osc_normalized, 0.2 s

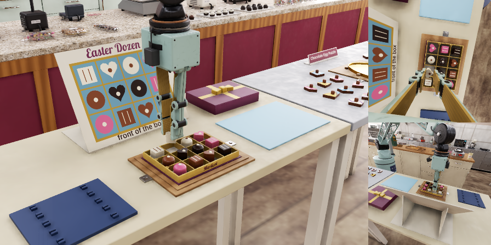R 945 -454 83, 0 0 -100, 1 100 0, 26. Base. Camera 1464 247 503, -56 -71 -42, -78 62 0

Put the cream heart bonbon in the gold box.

[0.001, 0.002, -0.042, 0.000, 0.000, 0.000, 0.70, 0.000, 0.000, 0.000]
